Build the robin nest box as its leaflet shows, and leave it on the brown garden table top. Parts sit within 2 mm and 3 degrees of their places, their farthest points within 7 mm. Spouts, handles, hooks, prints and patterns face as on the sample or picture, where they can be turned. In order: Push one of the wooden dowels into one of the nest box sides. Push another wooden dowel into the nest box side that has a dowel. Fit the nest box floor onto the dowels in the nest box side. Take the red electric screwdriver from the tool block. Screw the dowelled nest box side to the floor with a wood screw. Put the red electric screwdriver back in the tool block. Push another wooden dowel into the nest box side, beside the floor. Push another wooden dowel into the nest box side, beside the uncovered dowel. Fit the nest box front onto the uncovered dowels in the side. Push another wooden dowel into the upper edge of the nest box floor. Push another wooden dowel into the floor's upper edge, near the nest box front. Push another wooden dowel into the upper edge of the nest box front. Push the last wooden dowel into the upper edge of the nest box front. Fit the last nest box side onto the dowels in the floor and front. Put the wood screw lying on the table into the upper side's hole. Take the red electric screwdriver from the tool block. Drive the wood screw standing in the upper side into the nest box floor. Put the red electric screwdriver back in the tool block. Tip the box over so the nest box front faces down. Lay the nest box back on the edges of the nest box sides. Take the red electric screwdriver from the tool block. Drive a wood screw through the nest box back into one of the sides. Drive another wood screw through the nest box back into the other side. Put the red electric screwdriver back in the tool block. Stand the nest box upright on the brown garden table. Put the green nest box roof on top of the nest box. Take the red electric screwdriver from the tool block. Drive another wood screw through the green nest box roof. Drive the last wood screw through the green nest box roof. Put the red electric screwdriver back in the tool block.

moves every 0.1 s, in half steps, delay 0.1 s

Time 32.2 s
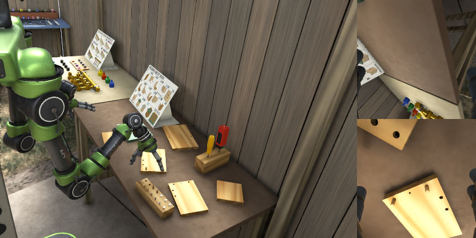C528 R483711522503600505404502529126t500425645i512574647m488574647e416696466 L381709629544572553415552500126t500575645i512426647m488426647e336697531

L566470498
L535484497510506494500
hold
hold
hold
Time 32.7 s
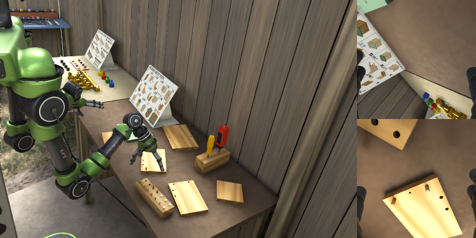C528 R484710522503600505404502529126t500425645i512574647m488574647e416696466 L392704630550564558417555510126t500575645i512426647m488426647e334697533

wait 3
L497498497
hold
hold
L497498499
hold
hold
B502502500
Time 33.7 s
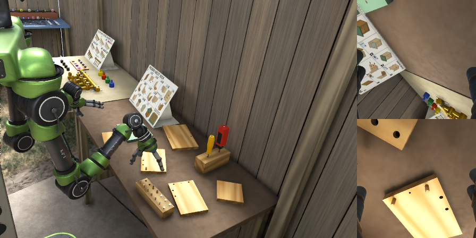C528 R484711522503600505404502529126t500425645i512574647m488574647e416696466 L391704630550564558417556510126t500575645i512426647m488426647e334697532

B508507499
B517515499
B527523498
B535530498
B542535497
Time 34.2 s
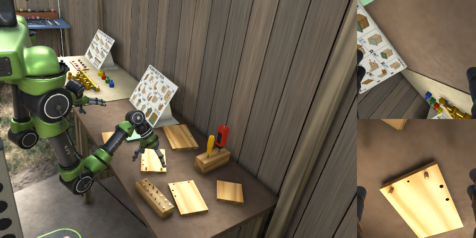C528 R486710531503600505404502529126t500425645i512574647m488574647e418696474 L394703639550564558418556510126t500575645i512426647m488426647e336697540

B547540497
B551543497
B553545497
B552544497
B550543497
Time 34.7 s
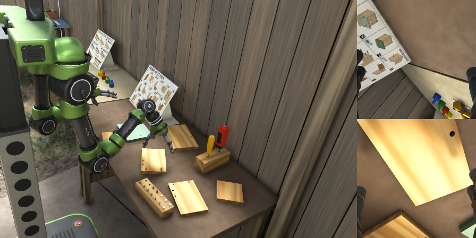C528 R496711563503600505405502530126t500425645i512574647m488574647e427696504 L405704671551564557418556511126t500575645i512426647m488426647e346697571

B547539497
B542535497
B535529498
B526523498
B518515499
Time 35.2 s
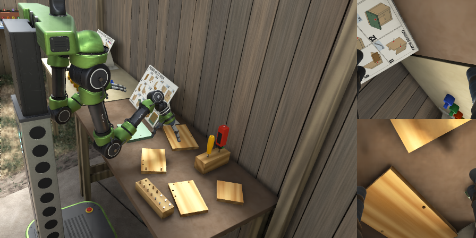C528 R504711589503600505405502531126t500425645i512574647m488574647e435696532 L415704699551564557418556512126t500575645i512426647m488426647e355697600

B508508499
hold
hold
hold
hold
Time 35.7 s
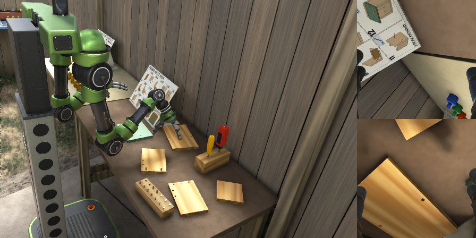C528 R505710592504600505405502531126t500425645i512574647m488574647e436696538 L416704702552564557418556512126t500575645i512426647m488426647e356697606

hold
R494494479498508501500
R485486450497516503500
R476476413495528504500
R474470385496538506500
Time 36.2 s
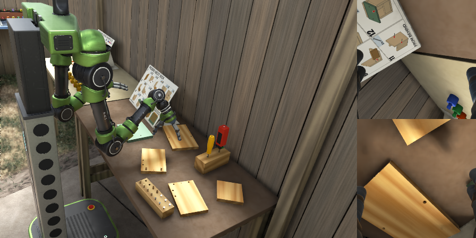C528 R504710589503600504407501536126t500425645i512574647m488574647e436696537 L416704703552564557418556512126t500575645i512426647m488426647e356697606

R487462370494544500500
R507458364496548495500
R529456362493550488500
R547456361492552486500
R563462364490554485500
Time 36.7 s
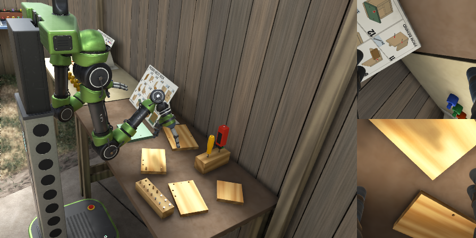C528 R505702564506600500421504561126t500425645i512574647m488574647e433697531 L416704702552564557418556512126t500575645i512426647m488426647e356697606

R572470366489556487500
R584480370489558489500
R595488375488558492500
R604496382490556495500
R613502387491554499500
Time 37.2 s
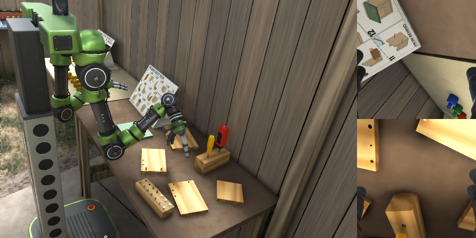C528 R521698540511599491449513585126t500425645i512574647m488574647e441696531 L416704702552564557418556512126t500575645i512426647m488426647e356697606

R619510393494552502500
R623514398497550503500
R628520405500548506500
R630524410503546507500
R635530417508548510500
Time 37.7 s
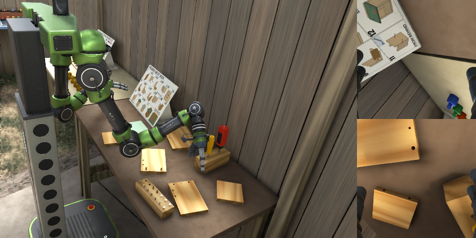C528 R544700521504599486479515597126t500425645i512574647m488574647e461690531 L416704702552564557418556512126t500575645i512426647m488426647e356697606

R638532424513548510500
R640534434517542504500
R638534446517536500500
R618540460517524493500
R594544476513516490500
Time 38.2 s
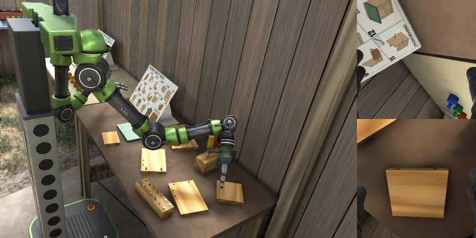C528 R571707509496600495507506600126t500425645i512574647m488574647e488673526 L416704702552564557418556512126t500575645i512426647m488426647e356697606

R558550488
R531548496
R511536500
hold
R501506502501500497500
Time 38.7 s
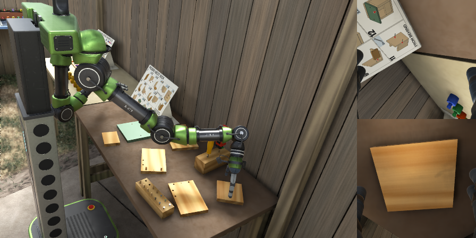C528 R581716507499600500512501599126t500425645i512574647m488574647e497662524 L416704702552564557418556512126t500575645i512426647m488426647e356697606

hold
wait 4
R496496500
R494496502
hold
R496496501
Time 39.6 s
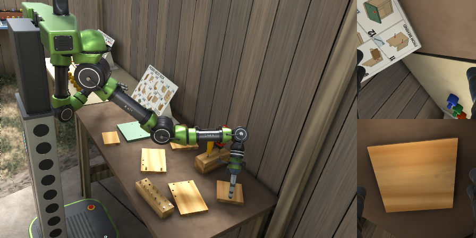C528 R581717507500600500512500599126t500425645i512574647m488574647e497663524 L416704702552564557418556512126t500575645i512426647m488426647e356697606

hold
hold
R497514497
R496532495
R494544496
R495546498
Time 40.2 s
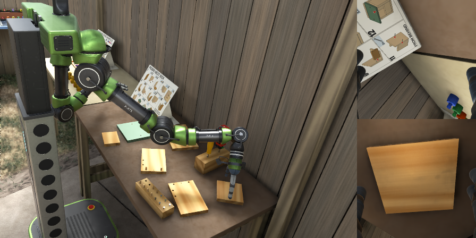C528 R581718507500600500512500599126t500425645i512574647m488574647e497663524 L416704702552564557418556512126t500575645i512426647m488426647e356697606

R497538499
R497530499
R498518501
hold
hold
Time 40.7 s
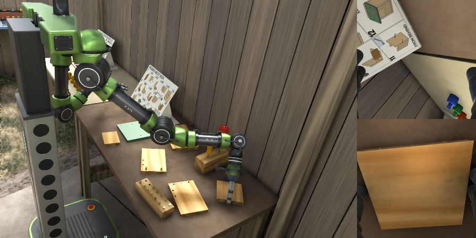C528 R581726506500600500512500599126t500425645i512574647m488574647e497663523 L416704702552564557418556512126t500575645i512426647m488426647e356697606

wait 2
Rt500509500i500492500m500492500
Rt500507502i500497501m500497501
Rt500514504i500490503m500490503
Rt500526506i500480505m500480505
Rt500536505i500471505m500470505
